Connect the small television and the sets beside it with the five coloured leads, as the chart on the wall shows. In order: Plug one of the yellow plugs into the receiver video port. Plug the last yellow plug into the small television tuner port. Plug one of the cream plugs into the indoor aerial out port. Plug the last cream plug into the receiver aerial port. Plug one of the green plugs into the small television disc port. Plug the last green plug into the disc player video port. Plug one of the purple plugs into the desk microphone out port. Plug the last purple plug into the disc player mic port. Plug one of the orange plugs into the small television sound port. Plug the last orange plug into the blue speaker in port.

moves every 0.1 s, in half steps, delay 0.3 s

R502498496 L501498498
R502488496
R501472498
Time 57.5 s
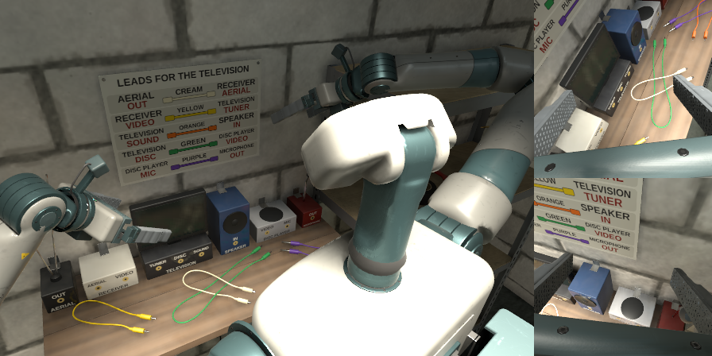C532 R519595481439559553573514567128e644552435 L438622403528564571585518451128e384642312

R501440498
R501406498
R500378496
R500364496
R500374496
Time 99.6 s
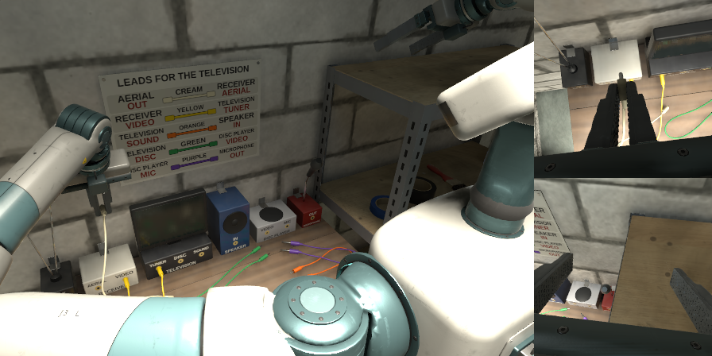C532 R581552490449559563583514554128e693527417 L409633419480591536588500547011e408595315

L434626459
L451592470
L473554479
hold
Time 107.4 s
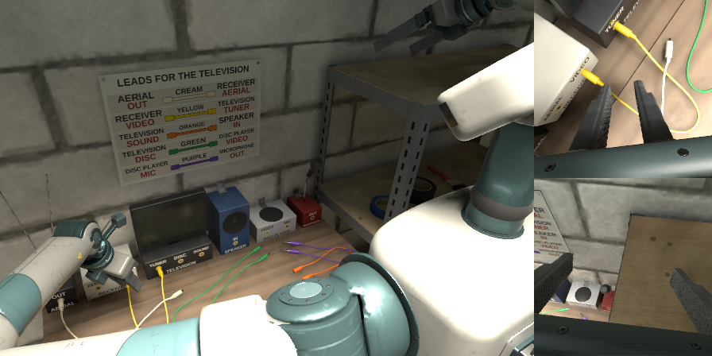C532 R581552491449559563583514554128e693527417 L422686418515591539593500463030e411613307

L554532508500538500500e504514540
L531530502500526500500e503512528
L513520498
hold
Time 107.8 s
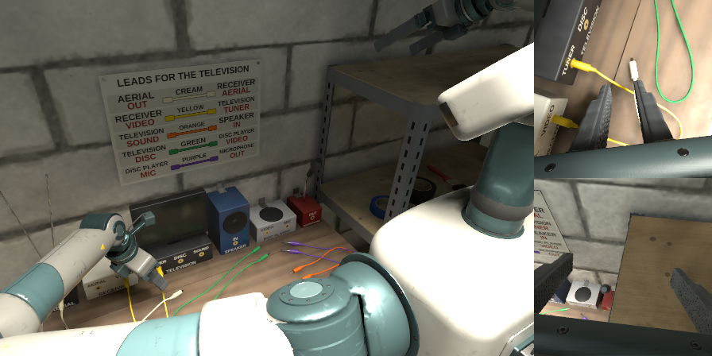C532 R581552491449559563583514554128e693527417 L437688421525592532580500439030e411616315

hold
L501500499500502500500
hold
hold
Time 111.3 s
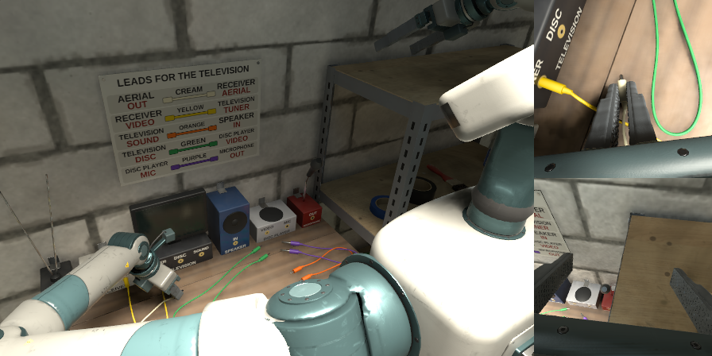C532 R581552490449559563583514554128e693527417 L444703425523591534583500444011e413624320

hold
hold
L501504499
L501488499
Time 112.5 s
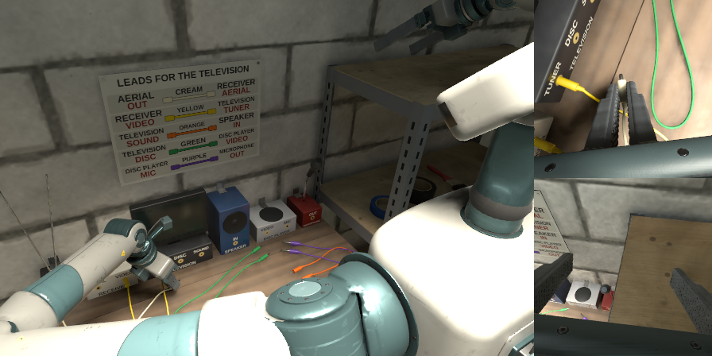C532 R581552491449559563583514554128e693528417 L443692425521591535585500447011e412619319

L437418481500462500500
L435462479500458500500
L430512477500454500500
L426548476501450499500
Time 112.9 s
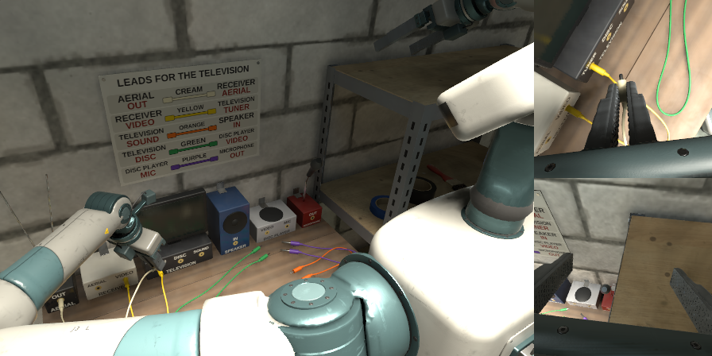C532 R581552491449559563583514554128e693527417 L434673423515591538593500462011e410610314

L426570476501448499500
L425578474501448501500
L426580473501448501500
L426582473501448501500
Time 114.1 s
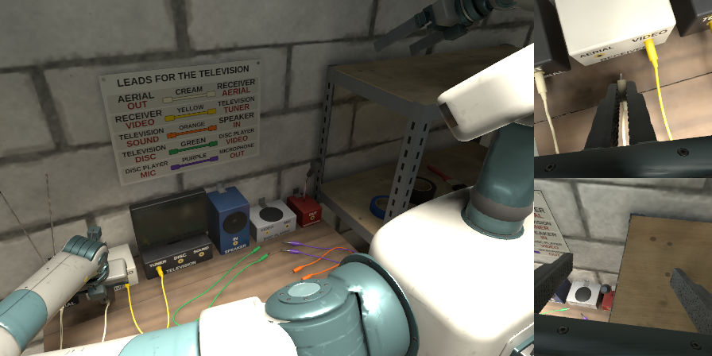C532 R581552490449559563583514554128e693528417 L403696413485591539593499537011e411615304

L501504496499498501505
L501500499
L501498499500500500500
hold
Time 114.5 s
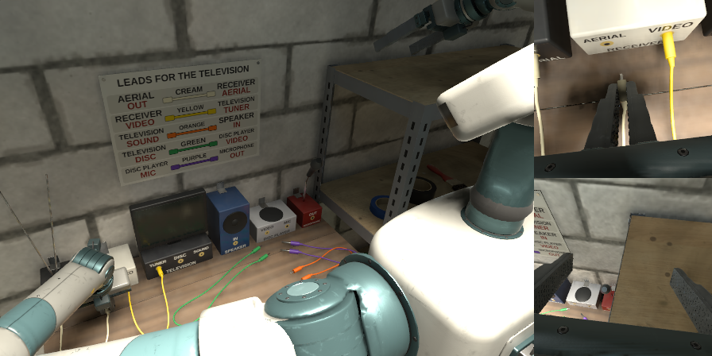C532 R581552491449559563583514554128e693528417 L402703412481591537588499547016e412619306

hold
hold
hold
hold
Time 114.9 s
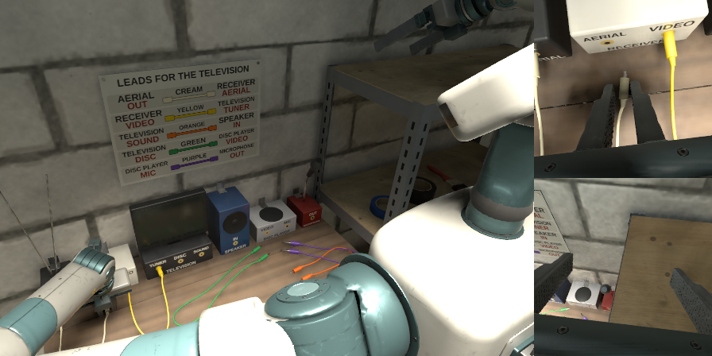C532 R581552490449559563583514554128e693528417 L402704412480591537588500547017e412619306

hold
L501500501
L500502503
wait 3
L501498499501500501484
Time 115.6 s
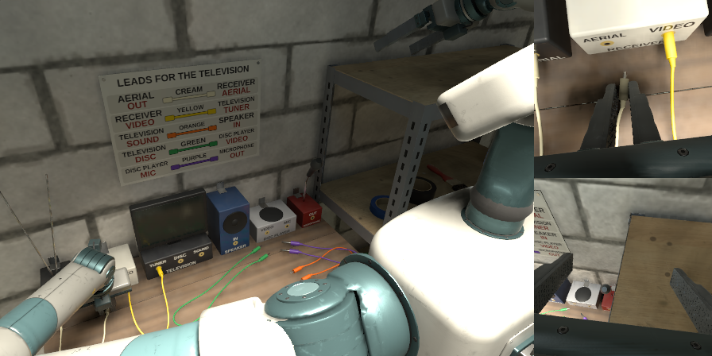C532 R581552490449559563583514554128e693528417 L402704413481591537588500547016e412619306

hold
hold
L501498499500500500500
hold
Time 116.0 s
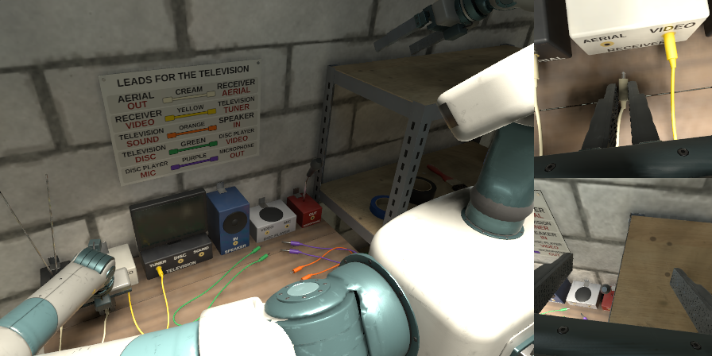C532 R581552490449559563583514554128e693528417 L402704413480591537588500547011e412619306

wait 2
L501486499
L501472499
L496448499
L492434500501500501500
L483444506
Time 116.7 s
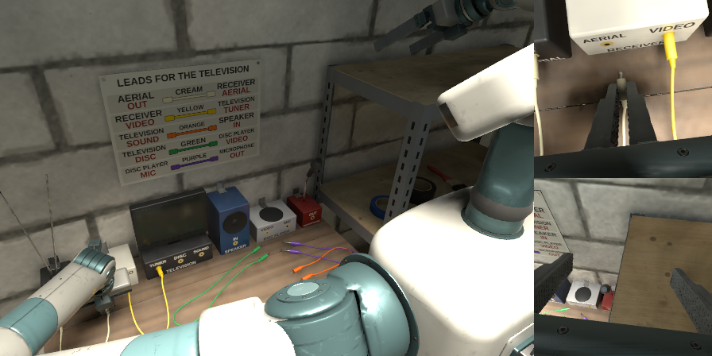C532 R581552491449559563583514554128e693528417 L402704413480591537588500547011e412619306

L476468513503500503500
L476496519
L482514519504500501500
L490516513
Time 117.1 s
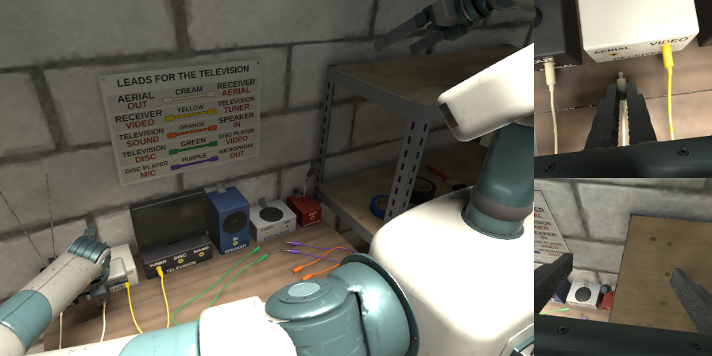C532 R581552490449559563583514554128e693528417 L400695413480591537588500547011e411616305

hold
hold
hold
hold
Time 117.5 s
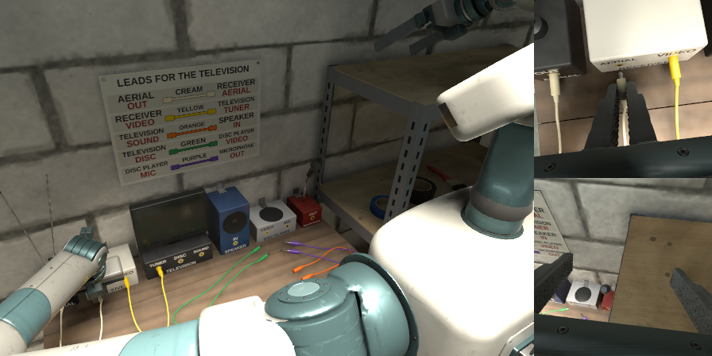C532 R581552491449559563583514554128e693528417 L397697416479590539588500547011e411617307

hold
L500498500
L499498504
L497498509
L496498513
L495498514
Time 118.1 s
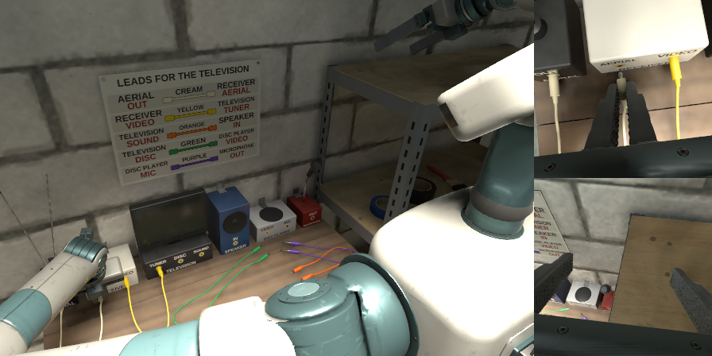C532 R581552491449559563583514554128e693528417 L397697416479590539588500547011e411617307

L493496513
L493496513
L493496513
L490496516
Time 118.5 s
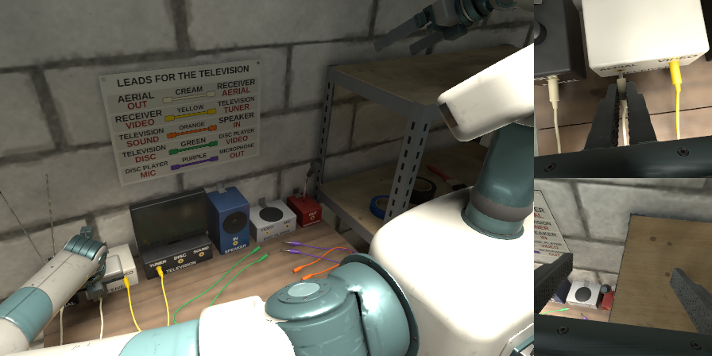C532 R581552490449559563583514554128e693528417 L396697418479590539588500547011e411618308

L490496519
L489496520
L489498520503498503500
L493498513
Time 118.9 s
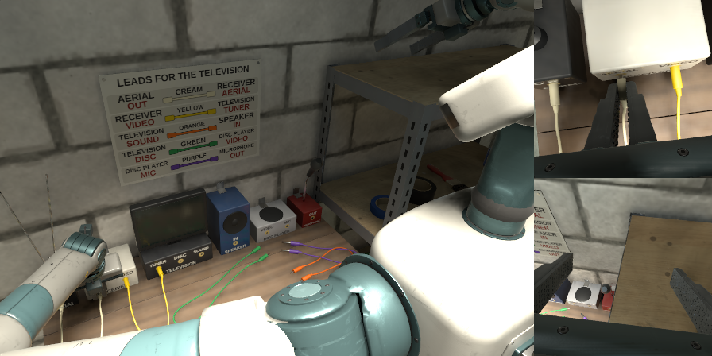C532 R581551490449559563583514554128e693527417 L396697419480590538588500547011e411618310

L499498504
L500498500
L501498496
hold
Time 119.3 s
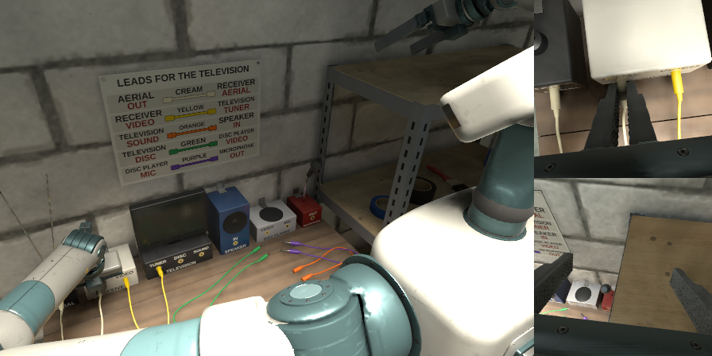C532 R581552490449559563583514554128e693527417 L395697420480591537588500548011e412619312

hold
hold
L501498499501500501519
hold
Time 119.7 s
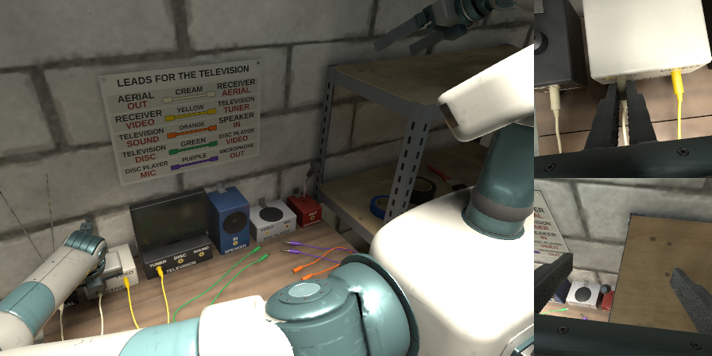C532 R581552491449559563583514554128e693527417 L395697420479590538588500548011e411619311

hold
L501498499500500500500
L501496499
L504484496
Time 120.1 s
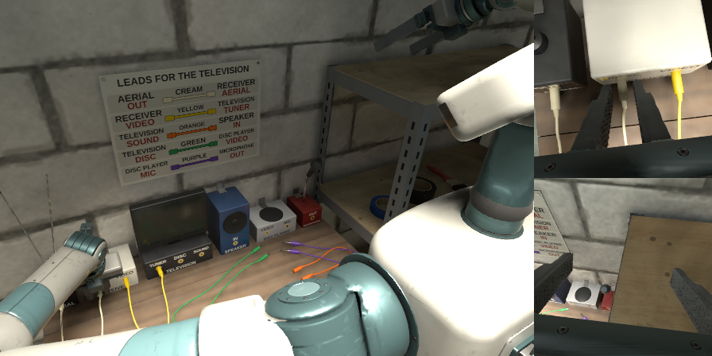C532 R581552491449559563583514554128e693528417 L395697420479590539588500548030e412619311

L506470494
L511446488500502500500
L521430487500504500500e494468483
L548432499500514500500e494470494
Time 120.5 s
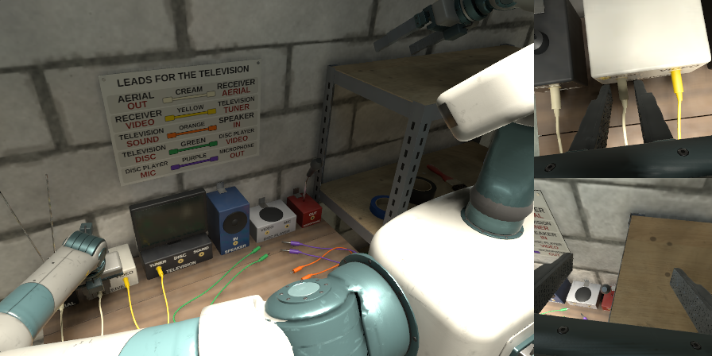C532 R581552491449559563583514554128e693528417 L395696420479590539588500548030e412619310

L578446517500526500500
L612470539497538500500
L634486554497548500500
L647498564497552500500
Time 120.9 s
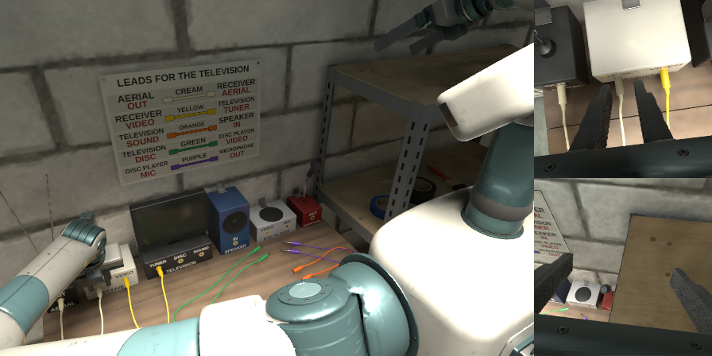C532 R581552490449559563583514554128e693527417 L399687419480590540589500545030e411615308

L653500567497556500500
L655502567497556500500e509520586
L657502565499556499500e512518592
L655502564499556499500
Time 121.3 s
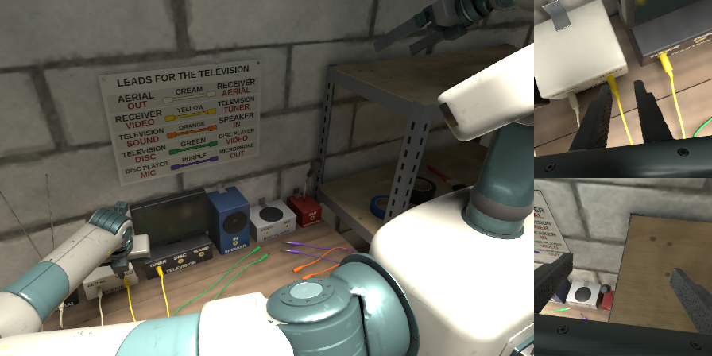C532 R581552491449559563583514554128e693527417 L418685427490590542598501522030e411615314

L655504564499556499500
L654502565497556500500
L654504562497556500500
L654502562497556500500e539516618
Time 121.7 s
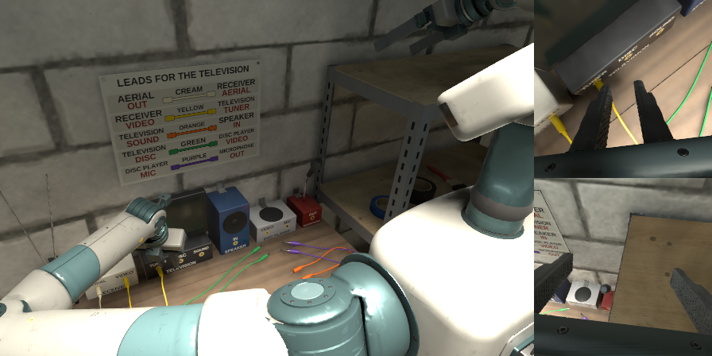C532 R581552491449559563583514554128e693527417 L442686438502591542600501492030e412618327

L652504561497556500500e543512619
L638512556499556499500
L620522546499552499500
L584530531499542499500
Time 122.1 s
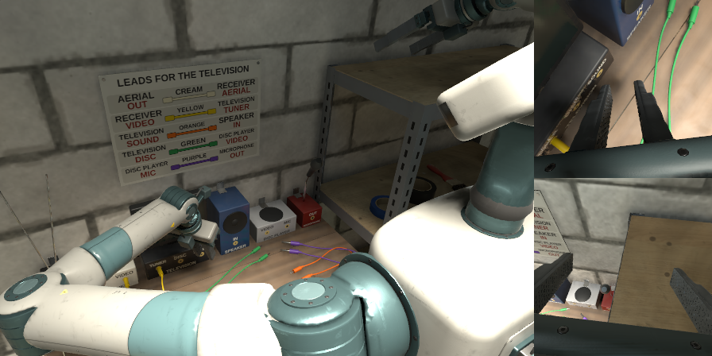C532 R581552491449559563583514554128e693527417 L465687448514591538593501464030e417622344

L550530517500530500500
L523524505
hold
hold
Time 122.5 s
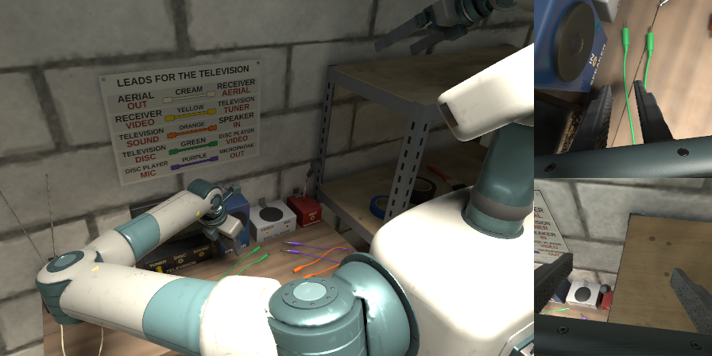C532 R581552491449559563583514554128e693528417 L482690455524592532580500440030e423624359

hold
hold
hold
hold
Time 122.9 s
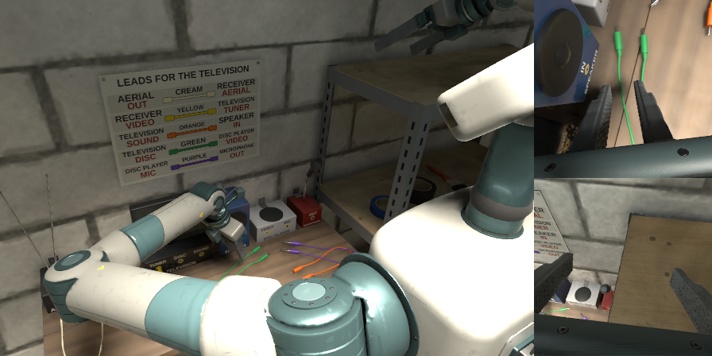C532 R581552491449559563583514554128e693528417 L484693456525592531577500436030e425626362

hold
L497500497
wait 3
L500498497
hold
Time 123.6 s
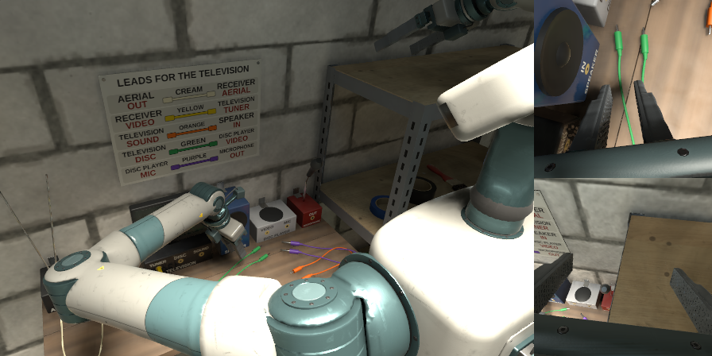C532 R581552491449559563583514554128e693528417 L484693456525592531577500436030e425626362

hold
L503506500500502500493
L504516504500504500500
L509534511500506500500
L512546514500508500500
L513550515499508501500
L512546514
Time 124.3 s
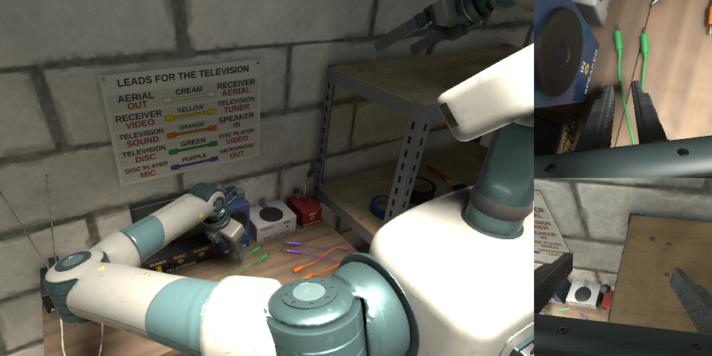C532 R581552491449559563583514554128e693528417 L484694456526592531577500436023e425626362

L509534511
L507522507
L503512503
hold
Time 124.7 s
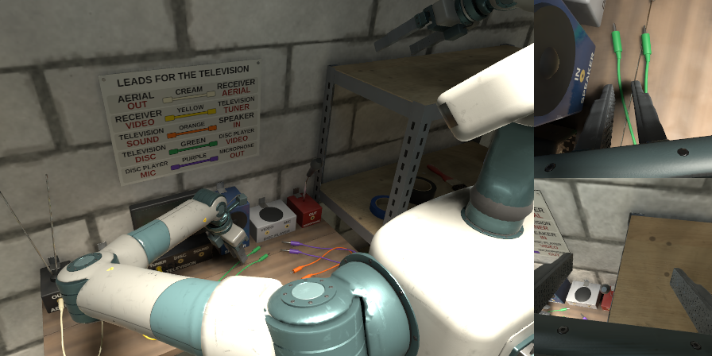C532 R581552491449559563583514554128e693528417 L486701459526592529574500433023e428630365

hold
hold
hold
L501498499500502500477
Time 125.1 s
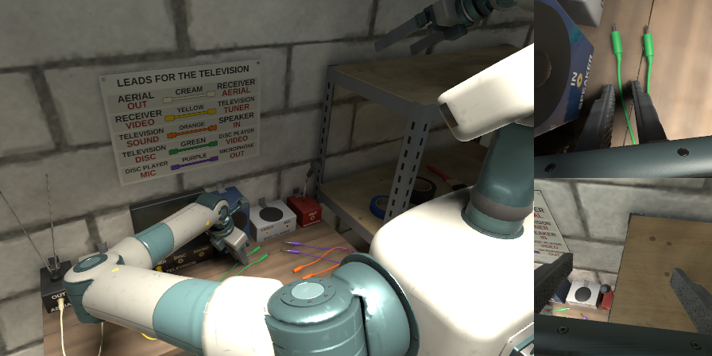C532 R581552491449559563583514554128e693528417 L487704460526592529574500433023e429632366

hold
hold
hold
L496498493
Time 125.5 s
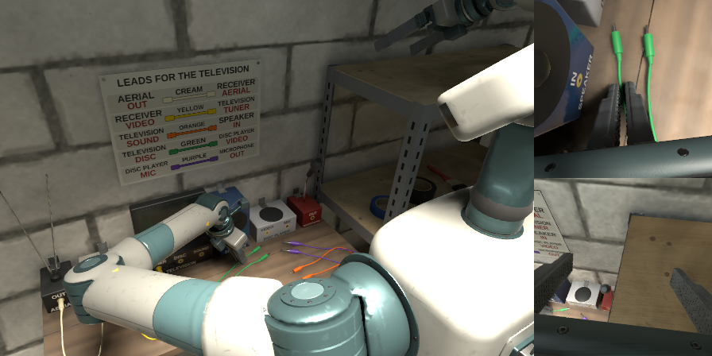C532 R581552491449559563583514554128e693528417 L487704460526592529574500433003e429632366

L490498485
L480498475
L471498467
L465498461
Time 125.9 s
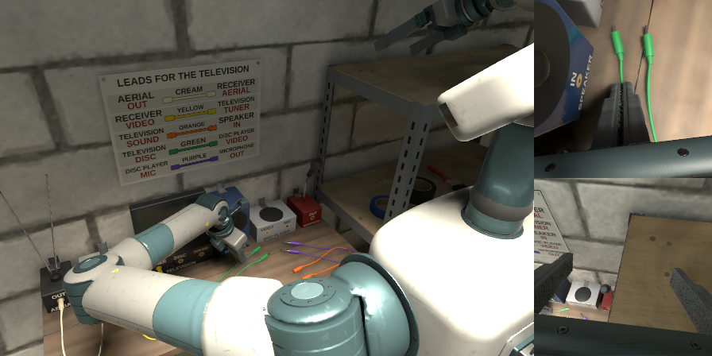C532 R581552491449559563583514554128e693528417 L487704460527592529574500432002e429632365

L464498460
L464498460
L464500460
L465498461
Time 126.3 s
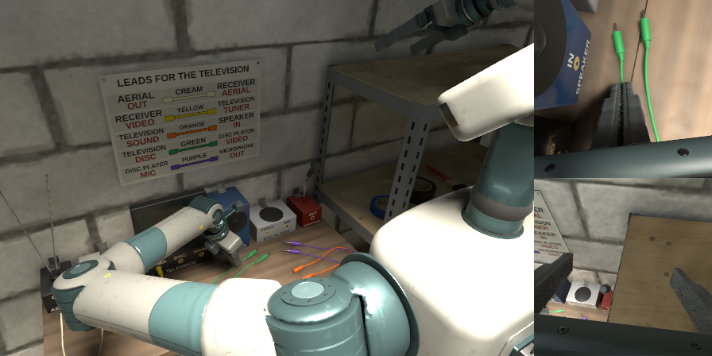C532 R581552491449559563583514554128e693528417 L483704455526592529574500432002e427631361

L470498462
L475498471
L486498480
L493498490500500500523
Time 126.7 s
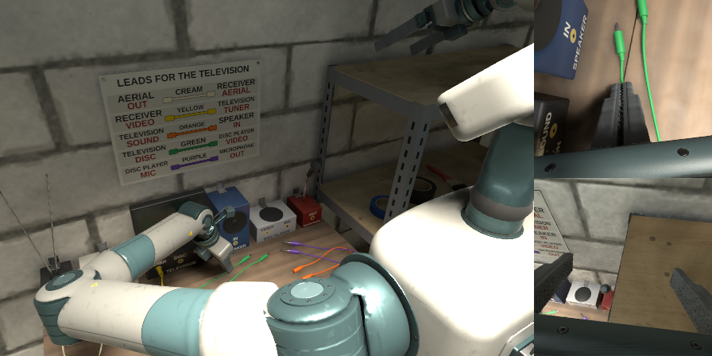C532 R581552491449559563583514554128e693528417 L477704449526592529574500432002e423630355

hold
hold
hold
L500498497
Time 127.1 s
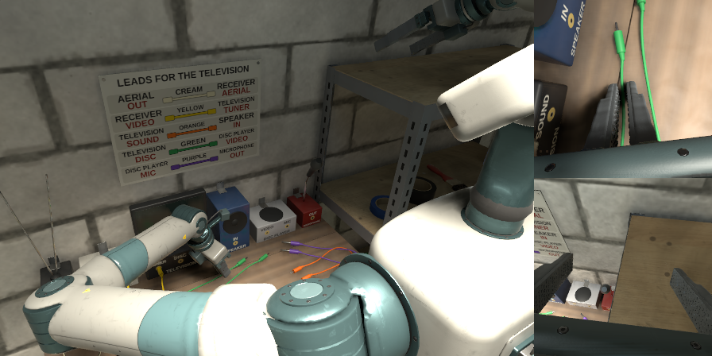C532 R581552491449559563583514554128e693528417 L475704447527592529574500432024e421630351

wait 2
L504498501
L509498506
L514498511500502500500
L519498515e510496527
L522498518500504500500
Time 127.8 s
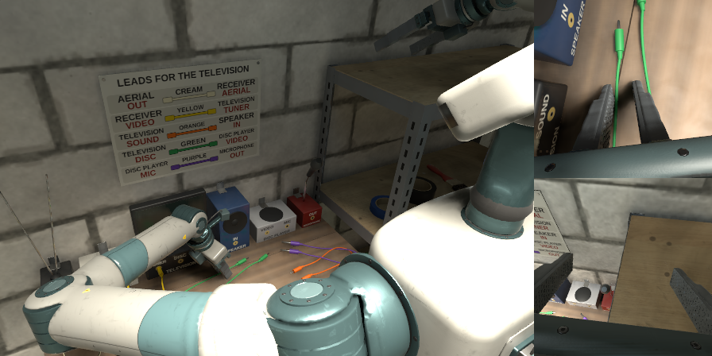C532 R581552491449559563583514554128e693528417 L475704447526592529574500432025e421630351

L522498518
L522500518500504500500
L522500518
L522498518500504500500
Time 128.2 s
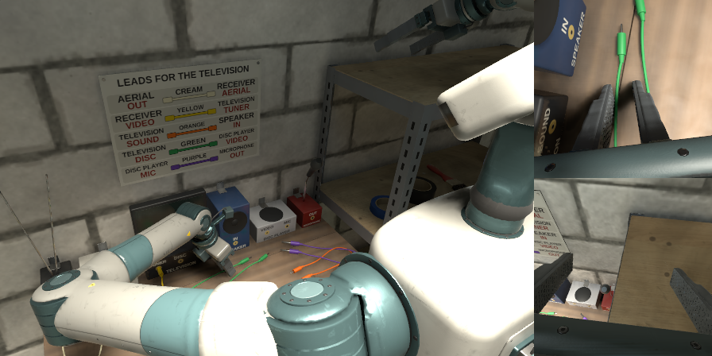C532 R581552491449559563583514554128e693527417 L478704449527592529573500431025e423630354

L522498518
L522498518500504500500
L522498518
L520498519500504500500
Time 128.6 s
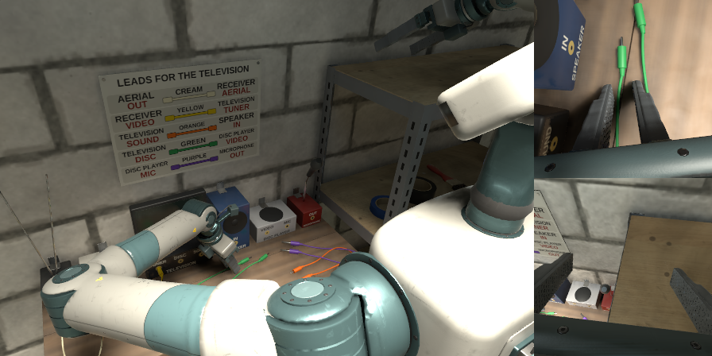C532 R581552491449559563583514554128e693527417 L481704452527592528571500430025e424630358

L522498518
L520498517
L517498514500502500500
hold
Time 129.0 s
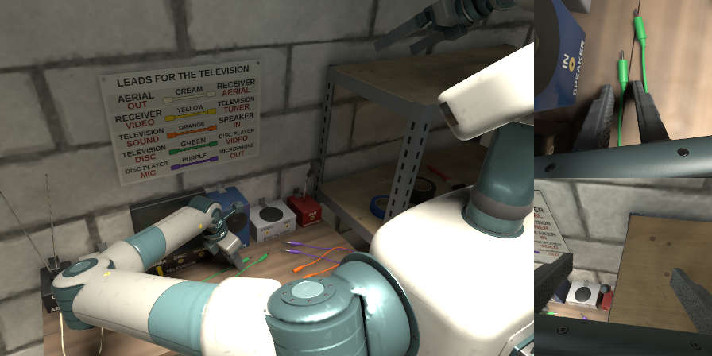C532 R581552491449559563583514554128e693527417 L484704456528592527570500429025e427630362

hold
hold
hold
L499498499500500500475
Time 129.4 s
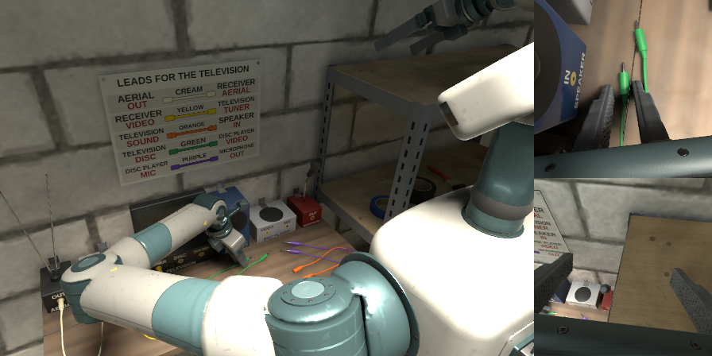C532 R581552491449559563583514554128e693527417 L487704458528592527569499428025e429631365

hold
hold
hold
hold
hold
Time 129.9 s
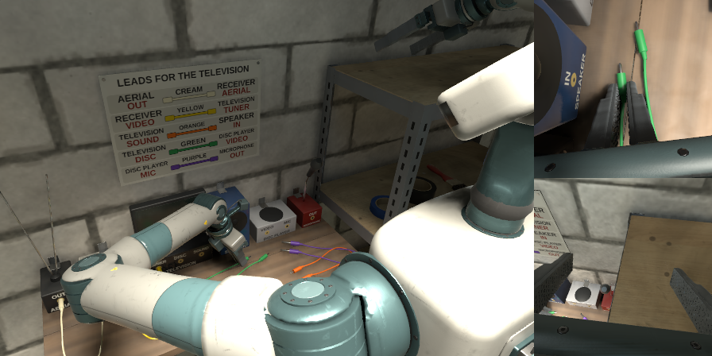C532 R581552491449559563583514554128e693527417 L487704458528592526569499428011e429631365

L500500497500500500510
L500500497500500500505
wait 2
L503498500
L509498506
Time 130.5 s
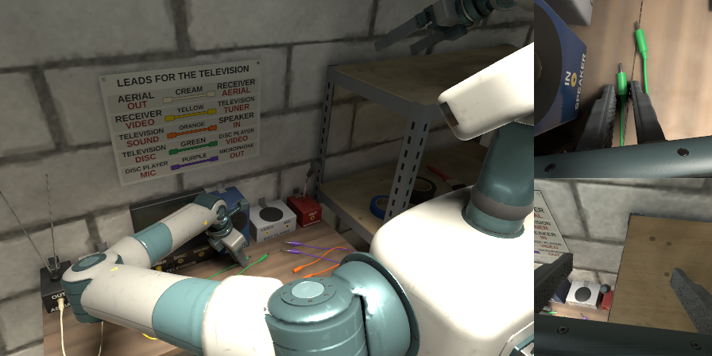C532 R581552491449559563583514554128e693527417 L487704458528592526569500428016e429631365

L511498508
hold
hold
L503498503500502500484
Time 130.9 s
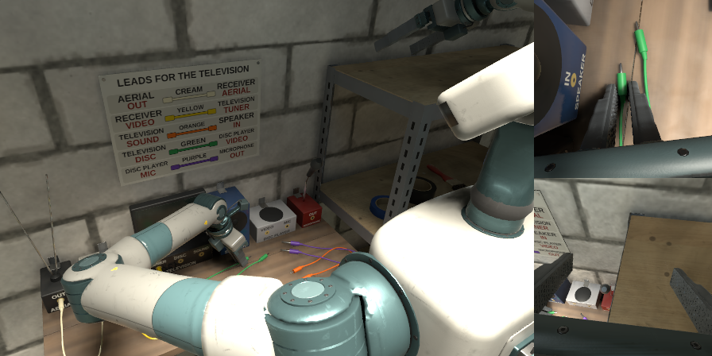C532 R581552491449559563583514554128e693527417 L487704458528592526569499428016e429631366

hold
hold
L501498499
hold
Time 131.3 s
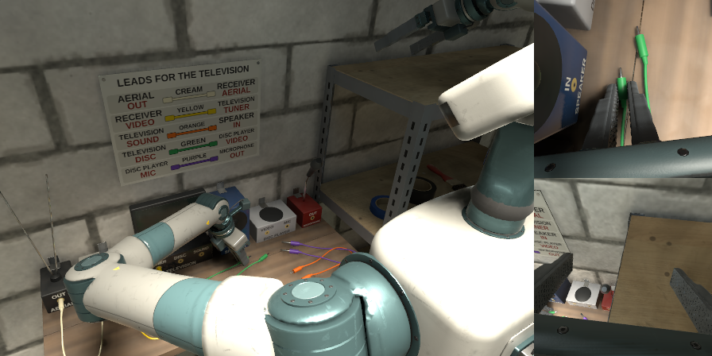C532 R581552491449559563583514554128e693527417 L488704459528592527570500428011e429631366

hold
L501486499
L500470500499498499500
L499442501500490500500
L493422499500480500500
L483424492499468501500
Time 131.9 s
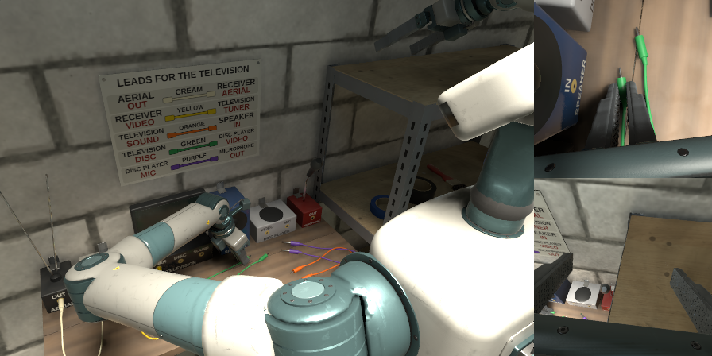C532 R581552491449559563583514554128e693527417 L488704459528592527569500428010e429631366

L469442484499458499500
L453464474499450499500
L441482469500446500500
L434494462500444500500
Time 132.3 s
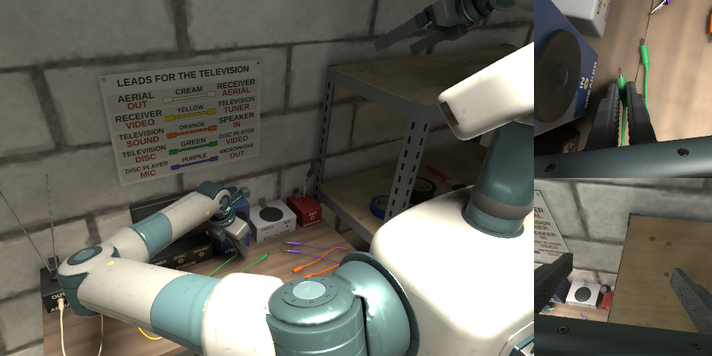C532 R581552491449559563583514554128e693527417 L487694459525592530577500436010e428627366

L431498462500444500500
L430500460500444500500
L430500460500444500500e479498452
L430500460500444500500
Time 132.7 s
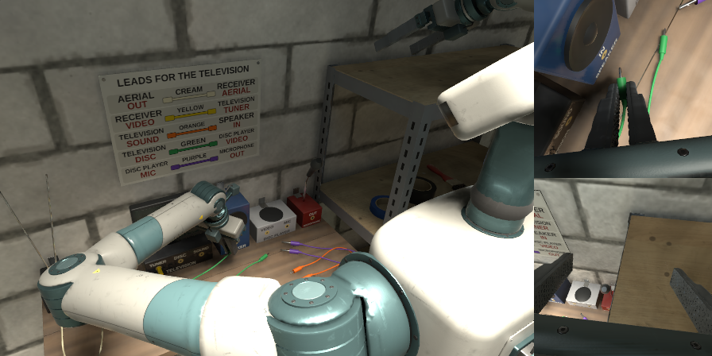C532 R581552491449559563583514554128e693528417 L478691455516592536592500460010e424626359

L430500460500444500500
L430500460500444500500
L430500460501444501500
L430500457501444501500
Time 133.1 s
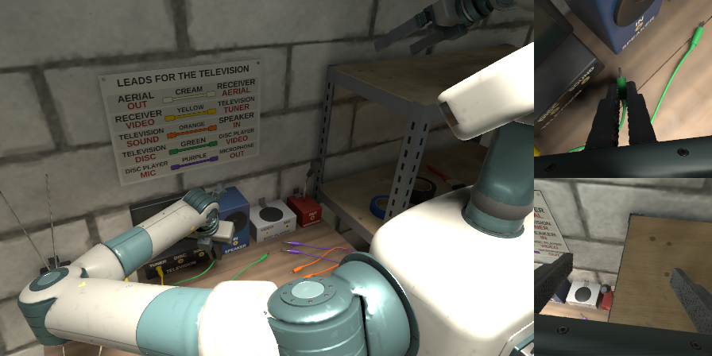C532 R581552491449559563583514554128e693527417 L468691449505592539599500488010e420626351

L433502460501444501500
L434510470501446501500
L445524483501450501500
L459532496504460501500
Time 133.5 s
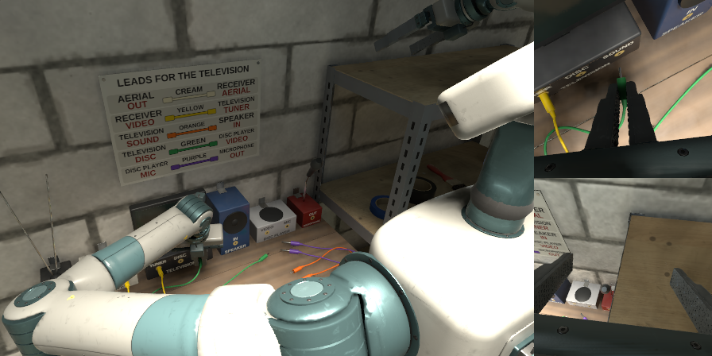C532 R581552491449559563583514554128e693527417 L457691443493592539598500518010e418627345

L472534506504470501500
L485524507
hold
hold
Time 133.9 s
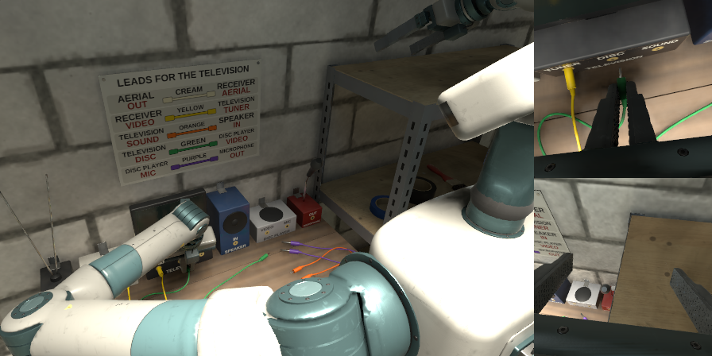C532 R581552491449559563583514554128e693527417 L449695441483591537591499542010e418629342

hold
hold
hold
hold
L497500503
